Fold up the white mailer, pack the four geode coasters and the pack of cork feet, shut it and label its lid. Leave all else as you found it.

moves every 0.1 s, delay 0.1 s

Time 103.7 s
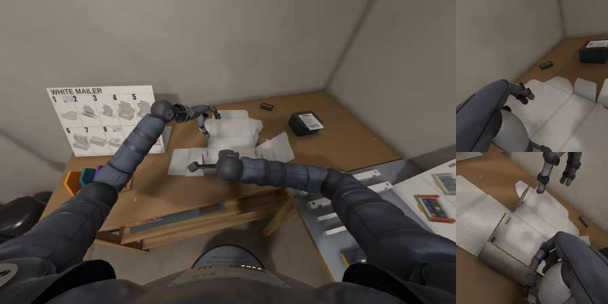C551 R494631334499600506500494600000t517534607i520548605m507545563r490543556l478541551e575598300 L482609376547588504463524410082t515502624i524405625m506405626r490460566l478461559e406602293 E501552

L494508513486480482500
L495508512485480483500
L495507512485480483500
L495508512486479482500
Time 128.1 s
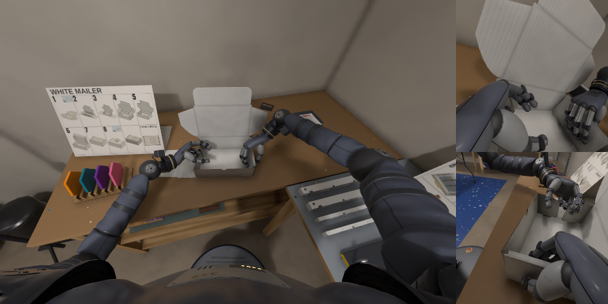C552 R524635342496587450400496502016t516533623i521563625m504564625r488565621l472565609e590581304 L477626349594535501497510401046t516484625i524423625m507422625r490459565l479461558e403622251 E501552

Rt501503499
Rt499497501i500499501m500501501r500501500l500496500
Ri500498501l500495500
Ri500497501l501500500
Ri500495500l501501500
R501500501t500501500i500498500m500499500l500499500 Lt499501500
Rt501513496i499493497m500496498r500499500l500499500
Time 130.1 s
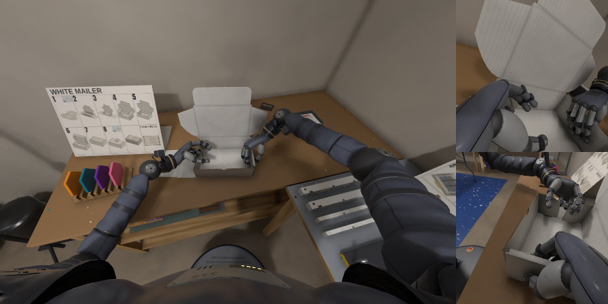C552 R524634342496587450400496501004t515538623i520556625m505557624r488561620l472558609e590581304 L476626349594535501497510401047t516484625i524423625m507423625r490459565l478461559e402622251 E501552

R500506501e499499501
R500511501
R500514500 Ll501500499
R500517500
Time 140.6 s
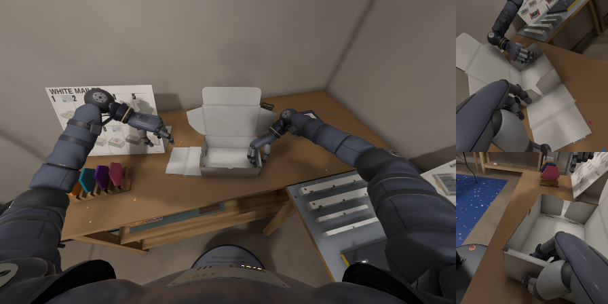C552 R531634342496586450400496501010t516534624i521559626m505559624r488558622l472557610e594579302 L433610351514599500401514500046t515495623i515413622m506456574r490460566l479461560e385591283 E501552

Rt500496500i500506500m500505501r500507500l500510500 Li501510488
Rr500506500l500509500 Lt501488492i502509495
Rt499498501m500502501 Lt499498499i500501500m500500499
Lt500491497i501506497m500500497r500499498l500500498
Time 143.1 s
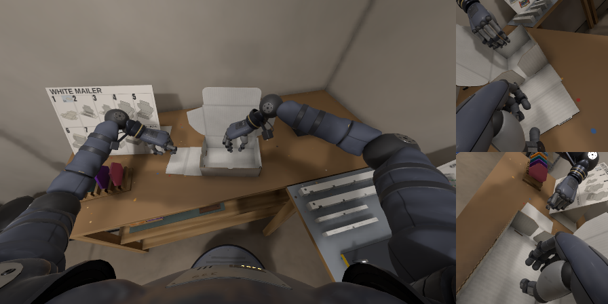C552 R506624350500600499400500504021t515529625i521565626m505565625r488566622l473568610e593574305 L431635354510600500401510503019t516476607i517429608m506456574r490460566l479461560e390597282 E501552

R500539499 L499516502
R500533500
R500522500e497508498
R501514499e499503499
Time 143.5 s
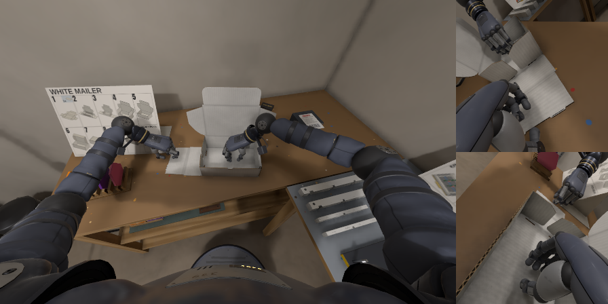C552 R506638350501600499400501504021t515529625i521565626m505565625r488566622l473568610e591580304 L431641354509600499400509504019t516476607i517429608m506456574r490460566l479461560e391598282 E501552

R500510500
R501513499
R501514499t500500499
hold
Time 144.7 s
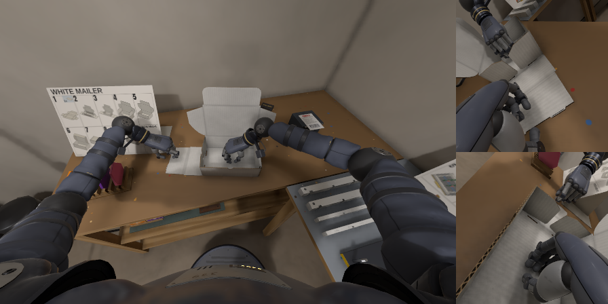C552 R504641351499600500400499504007t516539621i521560624m504561624r488566622l473568610e590581304 L431641355509600500400509504019t516476607i517429608m506456574r490460566l479461560e392598283 E501552

Ri500507502m500505502 L501500501
Rt499488503i500507503m500506502
Rt499489503i500507503m500505502 L501502502
Rt499489503i500507503m500505502 L503508501500500498500
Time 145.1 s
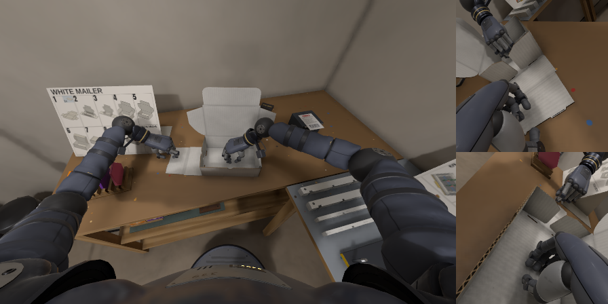C551 R505641351499600500400499504014t516534622i521562624m504564624r488566622l473568610e590581304 L431641355509600500400509504019t516476607i517429608m506456574r490460566l479461560e391599284 E501552

Rt499488503i500508503m500504502 L504512501500500496500
Rt499488503m500504502 L504512501
Rt499488503i500509502 L503509501
Rt499488503i500510502 L503505501
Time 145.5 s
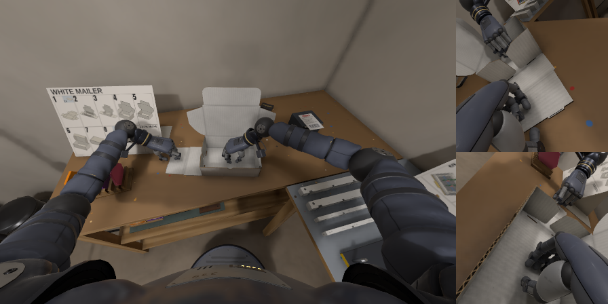C551 R505641351499600500400499504017t515532624i521562625m504566625r488566622l473568610e590581304 L433645355513599500401513504018t516476606i517429608m506456574r490460566l479461560e393600283 E501552

Rt499487503i500511502
Rt499486503 L504503501t501501500
Rt499485502 L507503501
Rt499484502m500502501 L508502502
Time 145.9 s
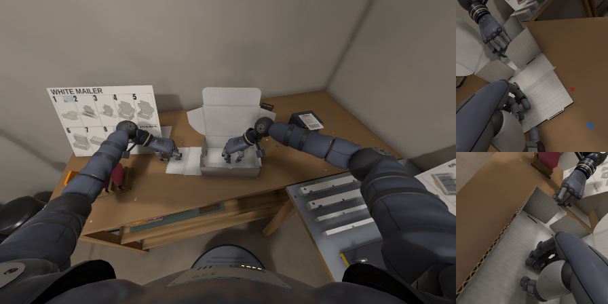C551 R505640351499600500400499504019t516532624i521566626m504567626r488566622l473568610e590581305 L434645355513599500401513504019t516476606i517429608m506456574r490460566l479461560e393601283 E501552

Ri501508501m500501501 L507502502
Rt498484502 L506502501
Rt498484501 L506502501
R505514499t498484501 L505500501
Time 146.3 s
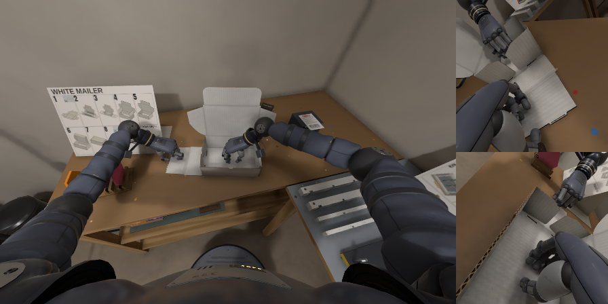C551 R505640351500600501400500504022t516530625i521567626m504566626r488566622l473568610e590580305 L436645355512599500401512503021t517478607i517429608m506456574r490460566l479461560e394601283 E501552

Rt498484501i500505501m500502500 L505497501t500498500
L505494501
L505492501t500496498
Rt499490501i500504501 L504494501
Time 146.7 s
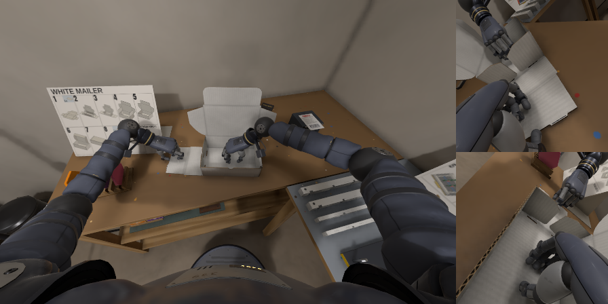C551 R505640351500600500400500504028t515524624i521567626m504567626r488566622l473568610e590580304 L436643355513599500401512504022t517479608i517429608m506456574r490460566l479461560e394601283 E501552

Rt499492501m500500501
Rt499494501m500499500 Lt500495498
Rt499496501i500503501 L502501502
Rt499497501
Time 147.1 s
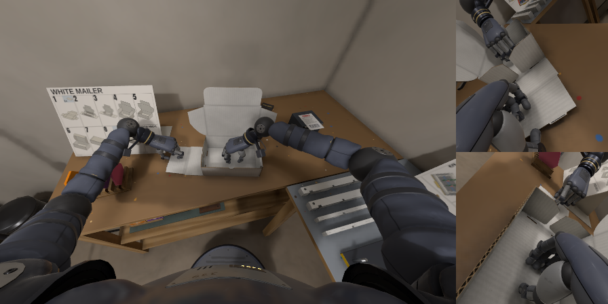C551 R505640351500600501400500504030t514522625i521567626m504567626r488566622l473568610e590580305 L436642355513599500401513503021t517478607i517429608m506456574r490460566l479461560e394600283 E501552

R504514499t500498501 L503500501499500499500
Rt500499501i500502501m500499500 L504497501499500498500t499495499
Rt500500501 L506495502500500496500
Rt500501501 L507491502500500494500
Rt500503500 L508489502500501493500t500494498
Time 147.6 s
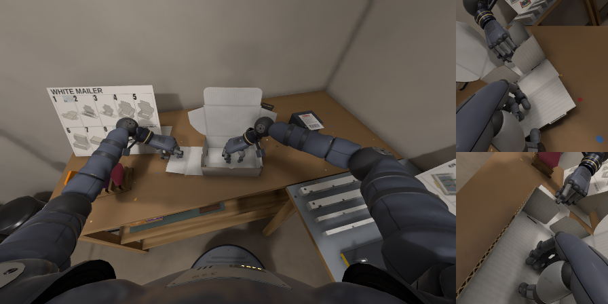C551 R505640351500600500400500504029t514522625i521567626m504566626r488566622l473568610e590580305 L437641355515599500401515503020t517478607i517429608m506456574r490460566l479461560e393600283 E501552

Rt500504500i501501500 L509489502499501492500
Rt500505500 L510489502499501490500
L511490501499500488500t500493498
Rt500506499 L511491501499500487500
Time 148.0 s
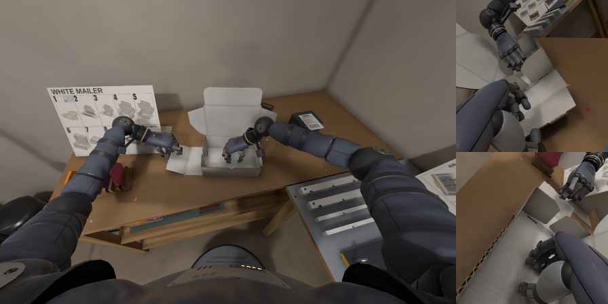C551 R505640351501600501400501504028t515523626i521567626m504565626r488566622l473568610e590580305 L439635355527596499404527503020t517478606i517429608m506456574r490460566l479461560e394601284 E501552

Rt500507499i500499500 L512492502499501487500
Rt500507498i500498499 L510496502500501490500
Rt500508498i499498499 L502504502500500499500
Rt500509498i499497499 L493512502499500507500
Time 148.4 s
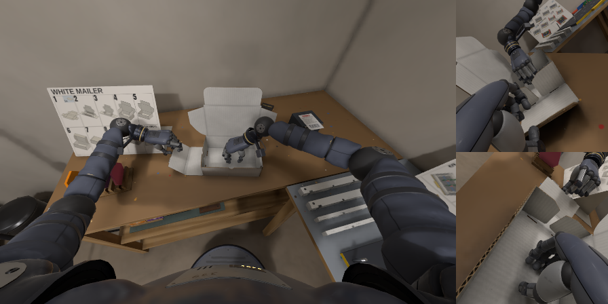C551 R505640351501600501400501504028t515524626i522568626m504565626r488566622l473568610e590580305 L442630355543590499410543503016t517474604i517429608m506456574r490460566l479461560e395602283 E501552

Ri499496500 L485515502499501510500t500499502
Rt501510498i500495500 L481517502500501509500t500499503
R502514499t501511498 L483522502500500507500t500501502
Ri500494499 L489524502500499505500t500504501
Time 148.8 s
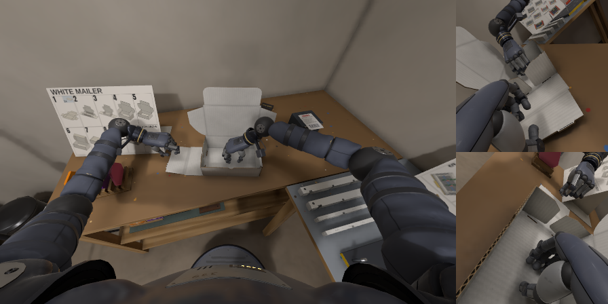C551 R505640351500600500400500504023t515528624i521568626m504565626r488566622l473568610e590581305 L434637355531595499405531504015t517472606i517429608m506456574r490460566l479461560e393601283 E501552

L496515502
Rm500501500
Rt500499500i500497500
Rm500502500
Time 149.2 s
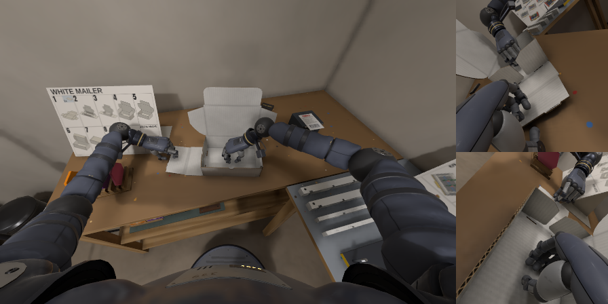C551 R505641351498600500400498504016t515534623i521565625m504564625r488566622l473568610e590581304 L432642355528596499404528503018t517476606i517429608m506456574r490460566l479461560e394601283 E501552

R505513499t500497501m500501500 L502502501
Rt500496501 L504506501500501501500
Rt500496501 L507509501500501502500
Rt500495501 L509506501
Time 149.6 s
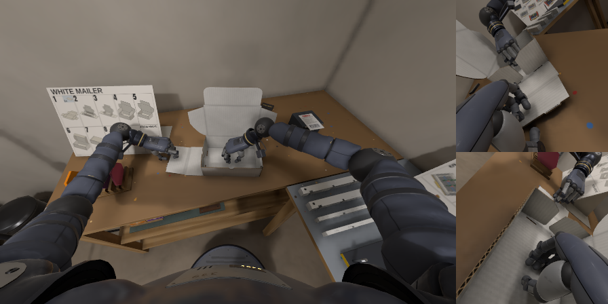C551 R505641351498600500400498504017t515534623i521565625m504566625r488566622l473568610e590581304 L433643355527596500404527504019t517476606i517429608m506456574r490460566l479461560e394602283 E501552

Rt500494501 L510502501
Rt500493502 L511501501
Rt500492502i500498500 L512497501
Rt500491502 L512485501499500499500
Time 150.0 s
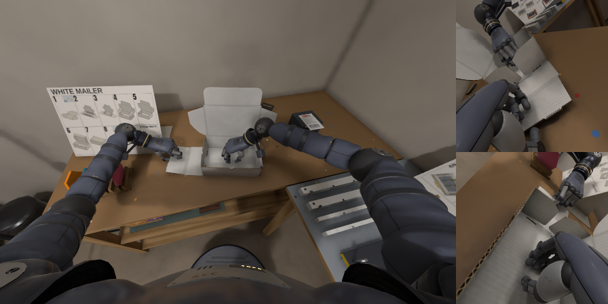C551 R504641351498600500400498504017t515533623i521564625m504566625r488566622l473568610e590581304 L437644355526597500403526504019t517476607i517429608m506456574r490460566l479461560e395603283 E501552

Rt500490502 L512475501499500498500
Ri500499500 L515472501500500498500
Rt500489502 L519475501500500497500
Rt500488502 L523479501500500495500
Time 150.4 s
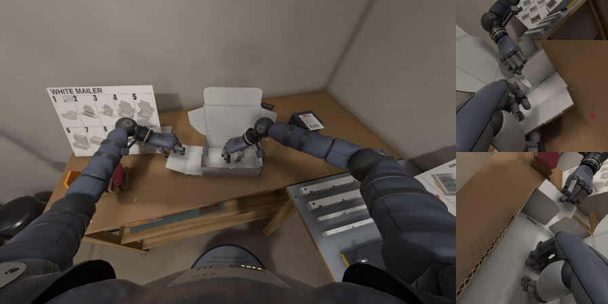C551 R504641351499600500400499504017t515532623i521564625m504566625r488566622l473568610e590581304 L442635355528596499404528504019t517477607i517429608m506456574r490460566l479461560e395602283 E501552

Rt500487502 L524484501499500494500e504502503
Rt499486502i500500501 L522490501499500494500e504503502
L519496502503500496500
Rt499487502i500501500 L515505501514499502500t500500499
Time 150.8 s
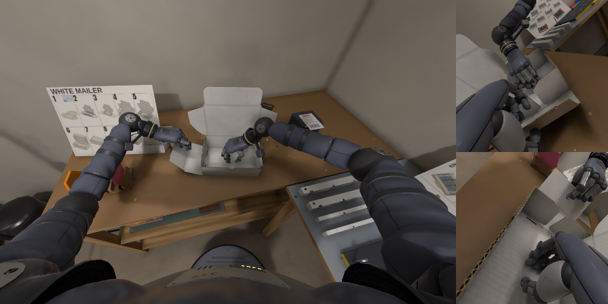C551 R504640351499600500400499504019t515531623i521564625m504566625r488566622l473568610e590581304 L452627354535594499407535503019t517477607i517429608m506456574r490460566l479461560e397602284 E501552

Rt499488502i500501500 L510510501520499505500
Ri500501500 L505507500514500504500
L502503502
Ri500501500
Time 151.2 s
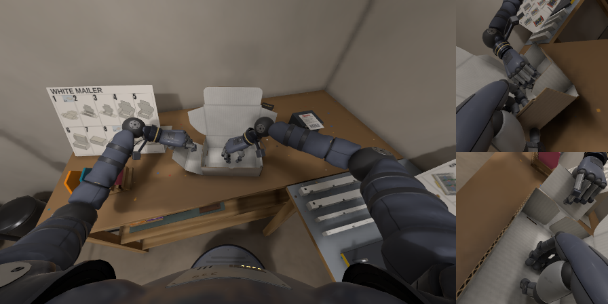C551 R505640351499600500400499504021t515529624i521564625m504566625r488566622l473568610e590580305 L456629355532593519405530510019t517477606i517429608m506456574r490460566l479461560e396606279 E501552

hold
Rt499488503
Ri500501501 Lt500500501i501505500
hold
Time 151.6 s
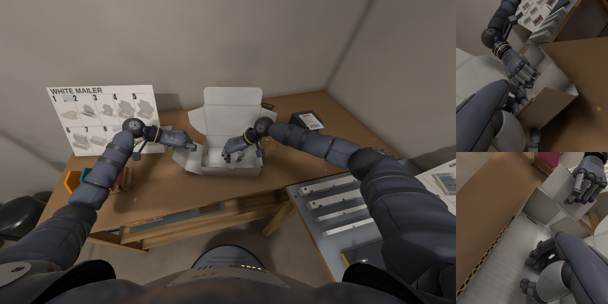C551 R505640351500600501400500504021t515530624i521565625m504566625r488566622l473568610e590580305 L456629355532593519405530510019t517477606i517431608m506456574r490460566l479461560e396606279 E501552

Li501505500
Li500505500
Rt499486501 Li500505500
Li500505500
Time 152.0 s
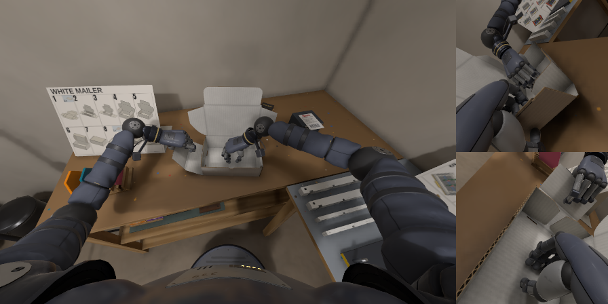C551 R505640351500600501400500504021t515530625i521565626m504566625r488566622l473568610e590580305 L456629355532593519405530510016t517477607i518437608m506456574r490460566l479461560e396606279 E501552

Li501505500
Rt499486502 Li501505500
Li501505500
Ri501502500 Li500505500
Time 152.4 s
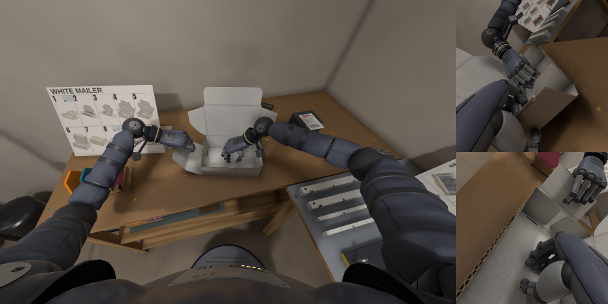C551 R505640351500600501400500504021t515529624i521564626m504566625r488566622l473568610e590580305 L456629355532593519405531510013t517477607i519443608m506456574r490460566l479461560e396606279 E501552

Li500505500
Lt500498499i500501499
Ri500502500 Lt500493498i501504497m500500498r500500498l500500499
Lt501487495i502509493m500500497r500500497l501500497
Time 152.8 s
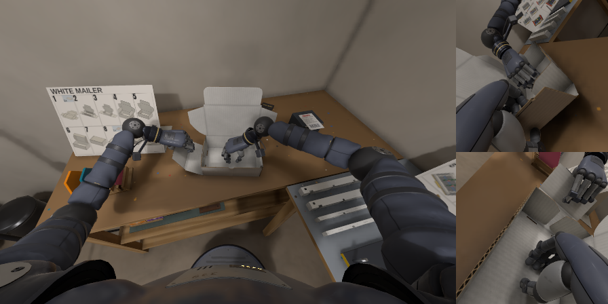C551 R505640351500600501400500504021t515529624i522565625m504566625r488566622l473568610e590580305 L456629355532593519405530510010t517476606i519447607m506457574r490460566l479461560e396606279 E501552

Rt499485501 Lt502483493i503513490m500500497
Li502509494m500500497r500500497l501499497
Lt502485494i502512494m500500497r500500497
Ri500501501 Li503514493m500500497l500500498
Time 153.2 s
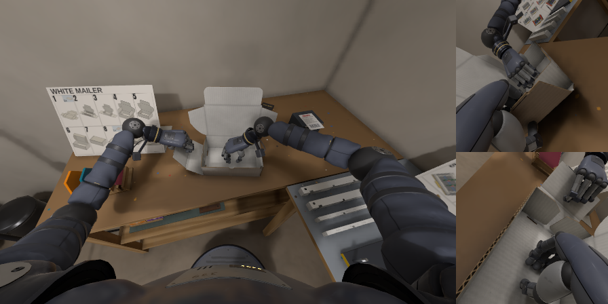C551 R505640351500600501400500504023t515527624i521565625m504566625r488566622l473568610e590580305 L456629355532593519405530510000t518466605i520451604m506456570r491459562l479460556e396606279 E501552

Rt499488502 Li503514491m500500497r499500497l500500498
Rt499490502 Lt501486491m500500497l500500498
Rt499492502i499502501
Rt499493502 Lm500500497r500499497l500499498
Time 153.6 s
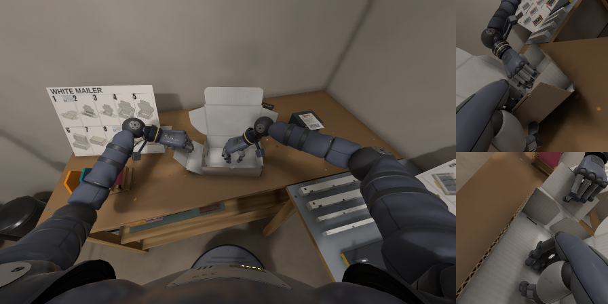C551 R505640351500600501400500504025t515525624i521565625m504566625r488566622l473568610e590580305 L456629355532593519405530510000t518466607i520452606m506456566r490459560l479460554e396606279 E501552

L504498502500499502500
Rt500494501 L512487501500498507500
Ri500502500 L521478501500497512500m500499498r500499497l500499498
Rt500495500 L528478501500497514500
